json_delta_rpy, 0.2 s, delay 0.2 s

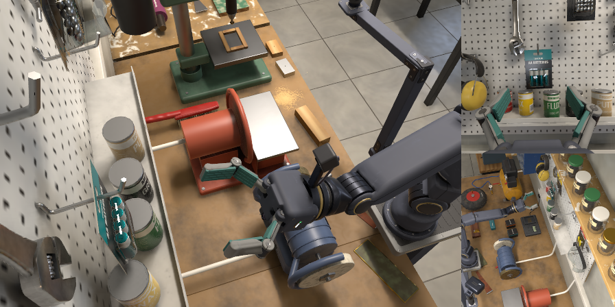R 616 65 1505, 92 1 39, 1 -100 0, 96. Camera 638 271 1929, -13 -54 -83, -95 30 -4

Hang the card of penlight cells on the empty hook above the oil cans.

{"arm": {"position": {"x": -1.6, "y": 0.6, "z": -1.2}}}
